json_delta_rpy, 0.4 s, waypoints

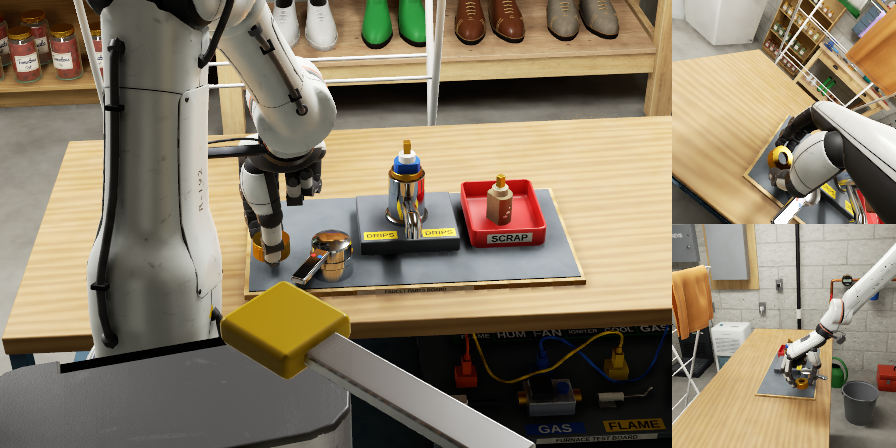R 556 -169 60, 1 0 -100, 100 -5 1, 39, tips 22 35 176, 34 94 178, 8 96 177, -14 58 83, -30 58 75. Camera -642 7 858, 82 -18 -54, -24 -97 -3

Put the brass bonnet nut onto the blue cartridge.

{"arm": {"position": {"x": 11.1, "y": -58.3, "z": 59.5}, "rotation": {"roll": 0.2, "pitch": 0.5, "yaw": 22.2}, "grip": 0.18, "thumb": {"thumb_x": 2.4, "thumb_y": 25.7, "thumb_z": -7.0}, "index": {"index_x": -1.9, "index_y": -13.9, "index_z": -4.0}, "middle": {"middle_x": -0.2, "middle_y": -12.5, "middle_z": -4.1}, "ring": {"ring_x": -0.4, "ring_y": 2.3, "ring_z": -2.4}, "little": {"little_x": -0.3, "little_y": 1.6, "little_z": -2.1}}}
